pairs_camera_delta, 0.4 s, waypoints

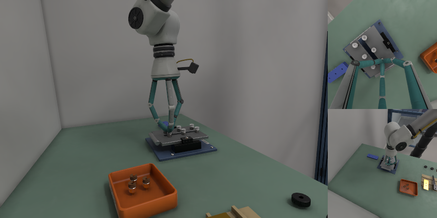R 14 56 586, 7 98 18, -75 17 -64, 1, tips 0 -7 199, 6 3 199, -6 4 199. Base. Camera 1111, -6 -98 -19

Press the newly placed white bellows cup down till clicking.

position x=-2 y=-76 z=+11 rotation rx=+0.3 ry=+0.0 rz=+0.2 grip=+31 thumb thumb_x=+0 thumb_y=-18 thumb_z=+1 index index_x=+15 index_y=+9 index_z=+1 middle middle_x=-16 middle_y=+9 middle_z=+1 | base forward=+0 left=+0 turn_left=+0.0
